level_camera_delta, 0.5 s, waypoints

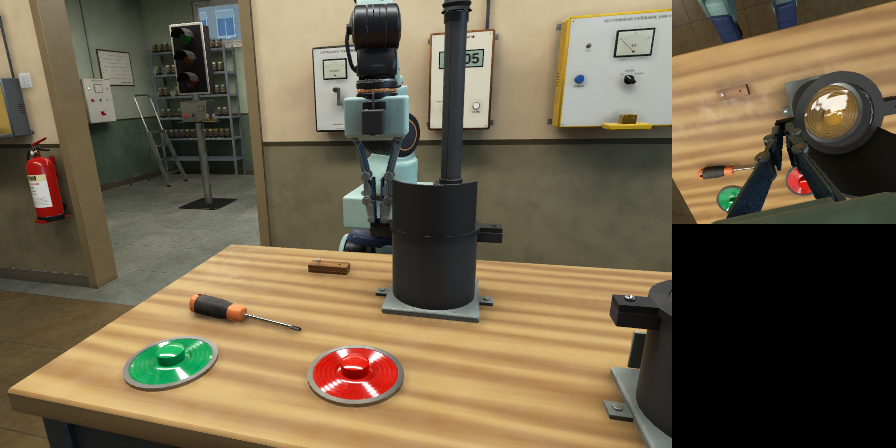R 63 188 711, 0 100 0, 97 0 -24, 7. Camera 341, -1 28 96, 100 4 0

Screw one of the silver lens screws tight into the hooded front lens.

R499503502500609500493
